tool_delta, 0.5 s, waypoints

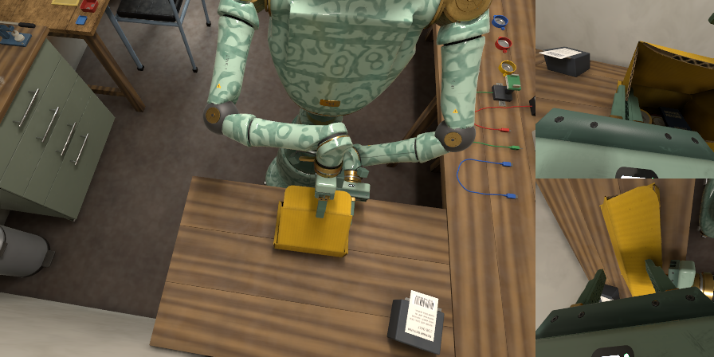R 123 832 259, -4 90 -42, 13 43 90, 70. L 216 940 233, -16 9 -98, -99 2 16, 2. Base. Camera 1893, -2 93 37, 100 3 0

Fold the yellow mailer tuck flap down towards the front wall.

R501506542500500500501 L501501500500500500498 B500500500
